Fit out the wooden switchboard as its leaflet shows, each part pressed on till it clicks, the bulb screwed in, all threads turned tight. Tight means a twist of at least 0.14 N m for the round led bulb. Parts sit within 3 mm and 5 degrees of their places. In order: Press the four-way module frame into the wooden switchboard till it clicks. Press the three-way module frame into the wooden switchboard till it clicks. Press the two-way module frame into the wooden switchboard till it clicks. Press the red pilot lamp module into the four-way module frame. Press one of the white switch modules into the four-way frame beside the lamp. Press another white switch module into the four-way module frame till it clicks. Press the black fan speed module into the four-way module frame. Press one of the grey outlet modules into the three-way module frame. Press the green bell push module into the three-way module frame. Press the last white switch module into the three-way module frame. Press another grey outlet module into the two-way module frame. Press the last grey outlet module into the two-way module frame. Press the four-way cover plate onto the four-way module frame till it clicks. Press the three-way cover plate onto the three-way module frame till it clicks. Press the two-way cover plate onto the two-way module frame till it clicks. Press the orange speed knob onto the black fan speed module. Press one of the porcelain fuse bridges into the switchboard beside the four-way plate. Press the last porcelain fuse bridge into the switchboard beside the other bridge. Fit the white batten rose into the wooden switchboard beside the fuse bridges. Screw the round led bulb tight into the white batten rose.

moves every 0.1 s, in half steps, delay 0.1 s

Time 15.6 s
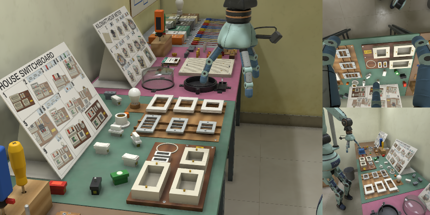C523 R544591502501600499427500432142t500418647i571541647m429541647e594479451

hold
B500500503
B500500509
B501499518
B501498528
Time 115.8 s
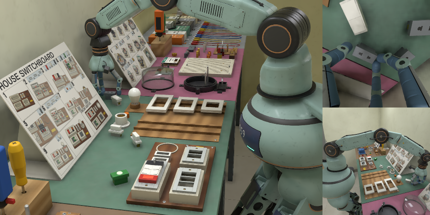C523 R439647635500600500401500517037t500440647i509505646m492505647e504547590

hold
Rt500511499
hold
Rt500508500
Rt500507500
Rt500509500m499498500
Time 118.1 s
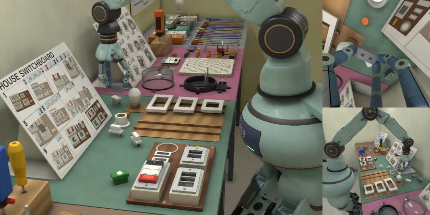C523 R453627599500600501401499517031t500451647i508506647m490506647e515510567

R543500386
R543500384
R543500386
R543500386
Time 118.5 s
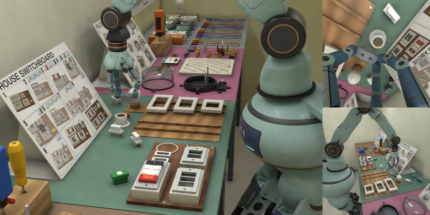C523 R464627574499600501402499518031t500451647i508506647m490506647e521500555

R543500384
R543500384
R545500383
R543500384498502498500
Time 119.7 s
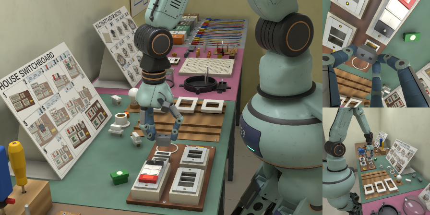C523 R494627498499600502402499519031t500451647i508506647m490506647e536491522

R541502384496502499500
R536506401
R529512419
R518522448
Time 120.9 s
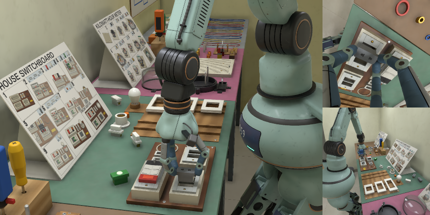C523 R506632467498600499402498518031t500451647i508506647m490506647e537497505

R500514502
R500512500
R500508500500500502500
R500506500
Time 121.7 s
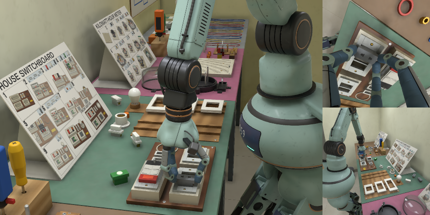C523 R506637468497600499402497518031t500451647i508506647m490506647e536499503

R498508500
hold
hold
hold
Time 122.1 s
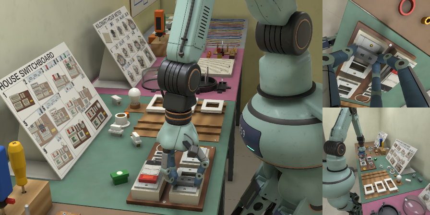C523 R506639468497600499402497518031t500450647i508506647m490505647e535500502

Rt500483499i501498499m502499500
Rt500473497i502498498m503499500
Rt500471495i502498498m504499500
Rt500495499i502498498
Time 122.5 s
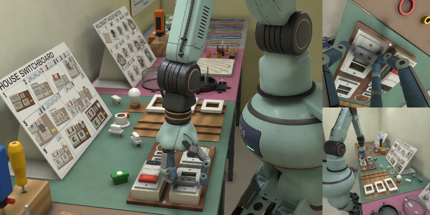C523 R505639468496600499402497518044t500430645i509505646m492505647e534500502

Rt500511502i502498500m502498499
Rt500514503i501498501m500498498
Rt500509502i499498503m498498498
Ri497498502m497498498
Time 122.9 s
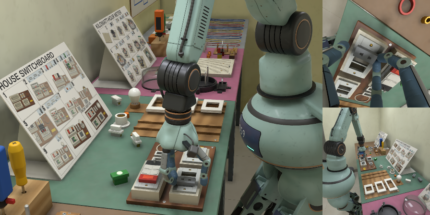C523 R506639468496600499402497518040t500436646i510505646m493505646e534500502

Ri497498502m496498499
Ri497499500m497498500
hold
hold
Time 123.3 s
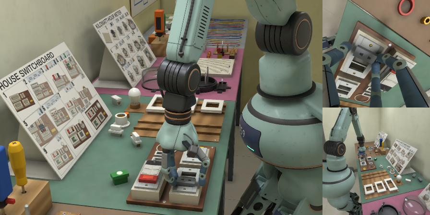C523 R505639467496600499402497518038t500439647i507505649m490504646e535500502

R496500503
R493498503
R492492502i503500498m503501502
R496486499t500501500i503501498m503502501
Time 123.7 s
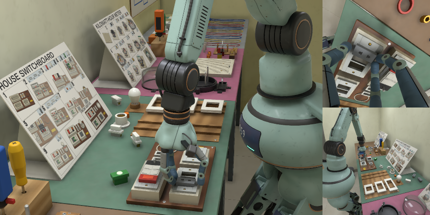C523 R505638468497600499402497518038t500439647i506504648m489503646e534500503

R500482500
R502480500i501501500
R506486499502500498500
R514494497502502498500
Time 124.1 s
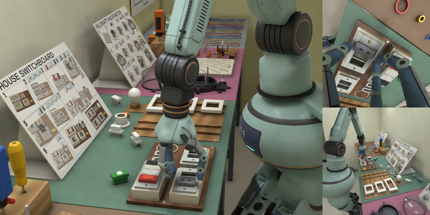C523 R505635468497600499402497518038t500440647i509505646m491505647e536498504

R524498495502504498500
R529500494501504496500
R526504495
R516510497500502498500
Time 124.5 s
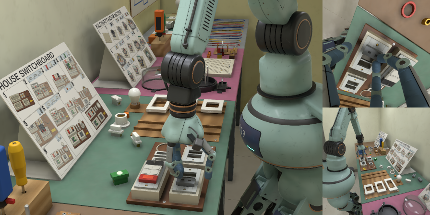C523 R510634467499600500402499520038t500440647i509505646m491505647e538497504

R508512498
R502514500
R500516500
R500518500
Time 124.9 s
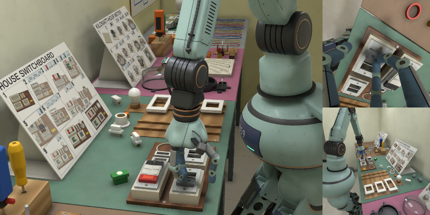C523 R511636467499600500402499521037t500440647i509505646m492505646e537498503

R502524500i500500501
R502530500i500501502m500501502
R502528500502500498500i500502503m500502503
R504526499i499503504m501503504
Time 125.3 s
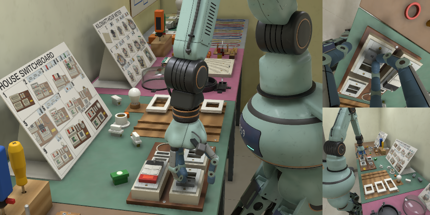C523 R511637467499600500402499521037t500440647i508503645m491504645e537499502

R504516499i499504504m503504503
R504504499i500506504m503505503
R502492500
R500480500i503500498m499499497
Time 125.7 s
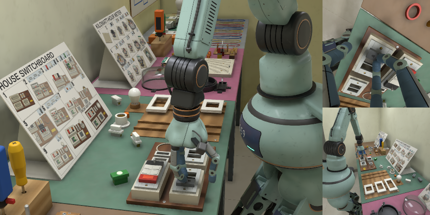C523 R512636467500600501402500521037t500440647i507506649m492507649e537498502

R498482502i505499498m498497497
Ri501497497m499498498
R500500500i499499499
hold
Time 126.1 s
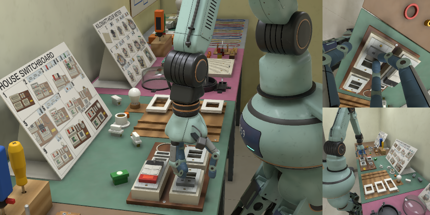C523 R511633467500600500402500521038t500440647i510505647m492505646e539497504

R498496500
R483484507500498500500
R464474515500494500500
R432478527500480500500
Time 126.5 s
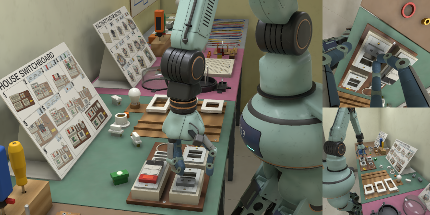C523 R509631468500600500402500519037t500440647i509505646m492505646e539496505

R402490539500466500500
R386496544500456500500
R387500546502450502500
R387506546502448502500
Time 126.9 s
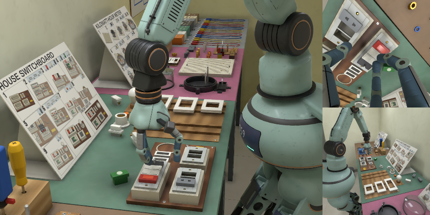C523 R488629476501600500400501493037t500440647i509505646m492505646e532498510

R391514545500452502500
R411530535500462502500
R437546524500474502500
R466548513500484502500
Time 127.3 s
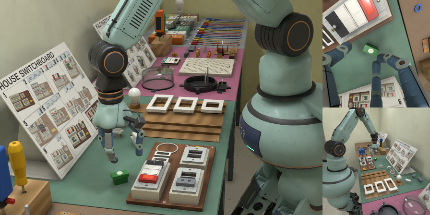C523 R467633484501600500407501462037t500440647i509505646m492505646e520506513

R489540504
R498522500
hold
hold
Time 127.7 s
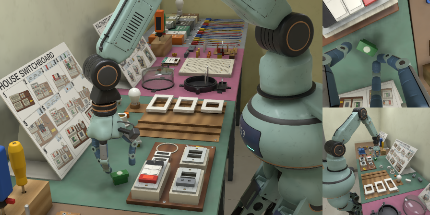C523 R464640485500600500409500458037t500440647i509505646m492505646e515512512

R500506498500502500500
R497514496
R497520496
R500520498
R502518502
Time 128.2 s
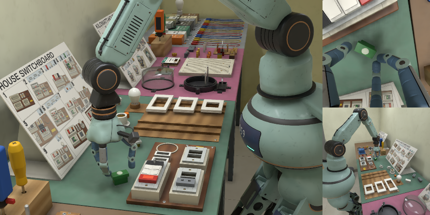C523 R463643484500600500409500459037t500440647i509505646m492505646e514514511

R502512502
R502508502
R502506502
hold
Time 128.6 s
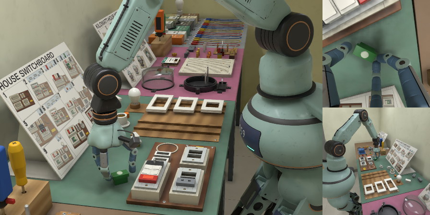C523 R464646485500600500409500459037t500440647i509505646m492505646e513516511

R500502500
hold
hold
Rt500512499
hold
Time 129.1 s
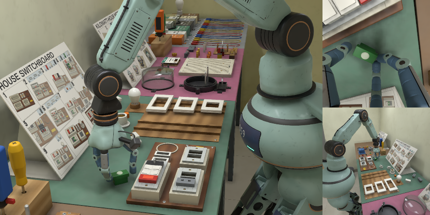C523 R464646485500600500409500459037t500440647i509505646m492505646e512516511

Rt500508500
Rt500506500
Rt500508500i500498500m499498500
Rt500510500i500497500m499497500
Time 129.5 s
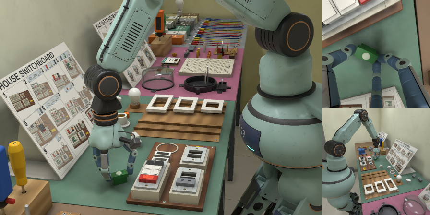C523 R464646485500600500409500459032t500449647i508506647m492506647e512516511

Rt500511500i500496500m499495501
Rt500512499i500494499m499494500
Rt500512499i500493499m499492500
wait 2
R502474500500502500500
R506446499500508502500
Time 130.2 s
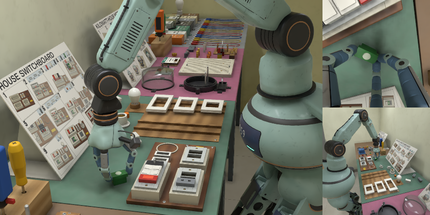C523 R464646485500600500409500459031t500451647i509506648m491506648e513516511

R527422493500520502500
R556414485500532500500
R585434476500544500500
R608466469500550500500
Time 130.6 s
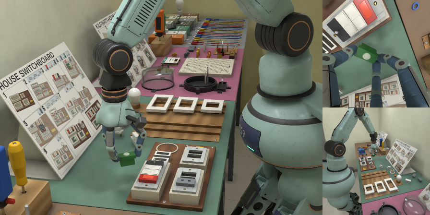C523 R472629483498600500403498476031t500451647i508506648m491506649e522504513

R618488467498550502500
R616500468498546502500
R605506472500536500500
R585512478500526498500
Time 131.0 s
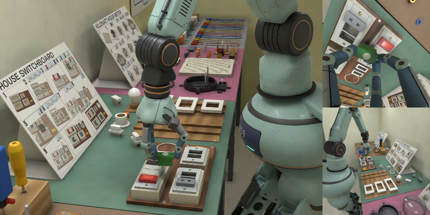C523 R497627476496600501401496511031t500451647i508506648m491506649e536495512

R552522486500514498500
R525528491
R509518496500502498500
hold
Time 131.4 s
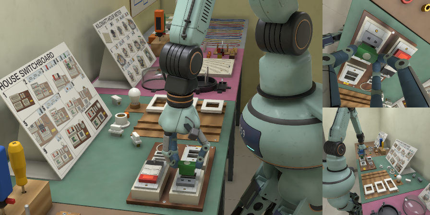C523 R507631473497600502402496520031t500451647i508506648m491506649e539494509

hold
R498506500504498499500
R498512498508496500500
R500514498
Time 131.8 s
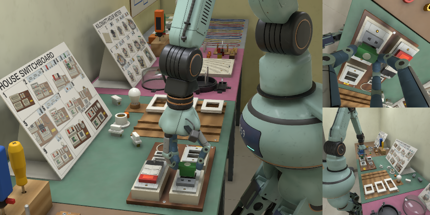C523 R507632474497600503402496520031t500451647i508506648m491506649e538495508

R502514500
R502512502
R500508500
R498506498
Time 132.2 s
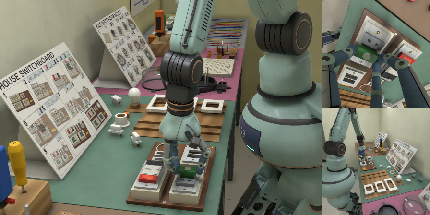C523 R507635474497600505402496519031t500451647i508506648m491506649e537497505

R500508500
R500512500
R500514500
R500512500
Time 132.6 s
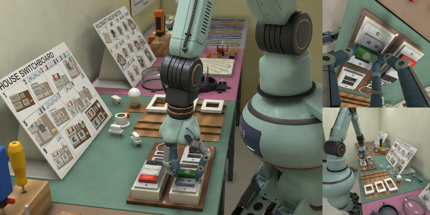C523 R507637473497600505402496519031t500451647i508506648m491506649e536498504

R500510500
hold
hold
Rt500501499i500498498m501499497
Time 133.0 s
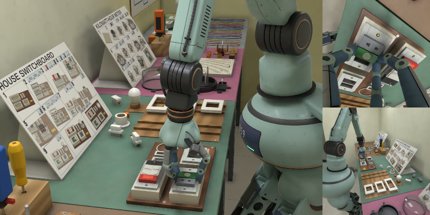C523 R507639473497600505402496519031t500451647i508506648m491506649e535500503

Rm500499497
Rt500489499i501497497m499499497
Rt500481499i501496498m499497497
Rt500481499i501495499m500496498
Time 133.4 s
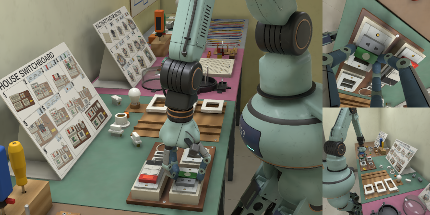C523 R507639473497600505402496519036t500443647i508506645m491506646e535499503

R500500500t500496500i501495500m501496499
Rt500506501i500495502m501496502
Rt500508501i500496502m504495501
Ri500497502m505496501
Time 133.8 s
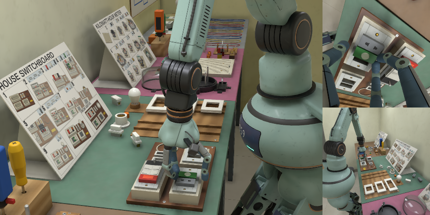C523 R507639474497600505402496519040t500436647i509504647m491504646e535500503

hold
hold
hold
R498500500
R494500501
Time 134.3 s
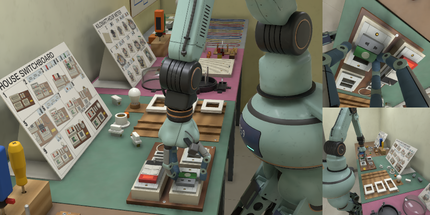C523 R507638474496600505402496519037t500439647i509504649m493504648e535499504

R494494501i499502498m498502498
R498486500i501506498m493506499
R500482500t500501500i500504497m494506499
R500484500i500501499m499502500
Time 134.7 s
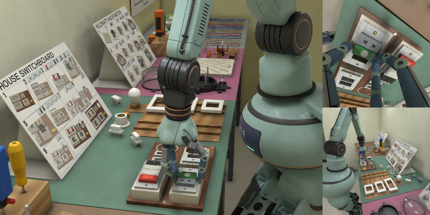C523 R506637474497600505402496519037t500439647i508505647m492504646e535499504

R504488499i500499500m502499500
R512492498498502498500i500499501m502498500
R522496496495502497500
R526500495493502495500m501499500
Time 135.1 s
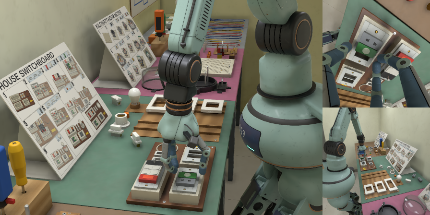C523 R507634473497600504402496519039t500440647i509506646m491506646e537497506

R522506496
R514508497497502496500
R506510499
R502514500
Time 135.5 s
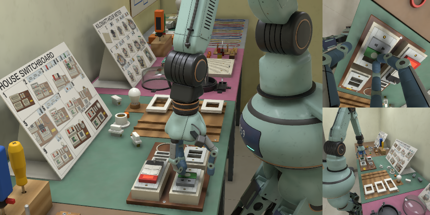C523 R511635473500600501402500521038t500440647i509505647m491505646e538496506

R500516500
R500518500
R502524500m500501501
R502528500i501501502m500502502
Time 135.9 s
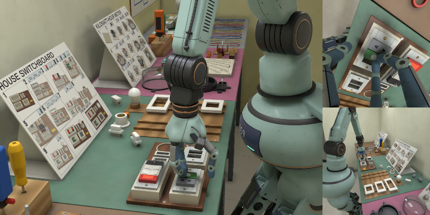C523 R511637473500600500402500521037t500440647i508504645m491504646e537497505

R504528499i501502504m501503504
R504526499i500503504m503504503
R504516499m505505503
R504504499i501505504m504506503
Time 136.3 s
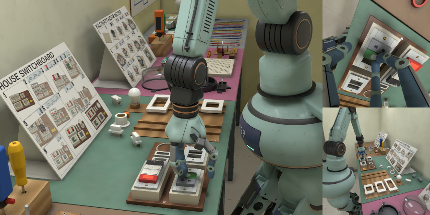C523 R511637473499600500402499521036t500440647i508504646m492503646e537497505

R502492500
R500480500i501500498m497500498
R498482500i503499497m494498498
R500492500i500498497m497497498
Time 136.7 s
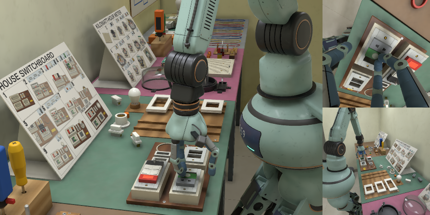C523 R512634473500600501402500521039t500440647i509507649m494508649e538496507

Rm500499500
hold
R498498502
R491484518
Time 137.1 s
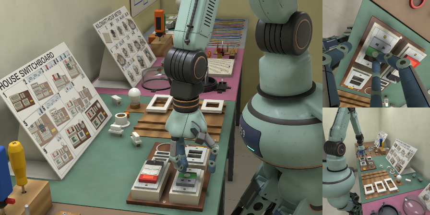C523 R512633473500600501402500521038t500440647i509505646m491505647e539495507

R481474538
R465478572500506500500
R450488601500510500500
R442496613500512500500
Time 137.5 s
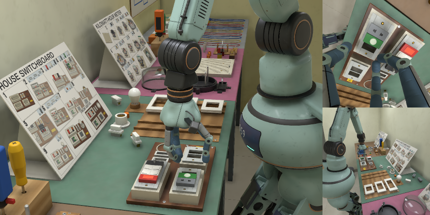C523 R507629481500600500403500523038t500440647i509505646m491505647e539492513

R443500617502514502500
R445500614502514502500
R443500615502516500500
R443502617502518500500
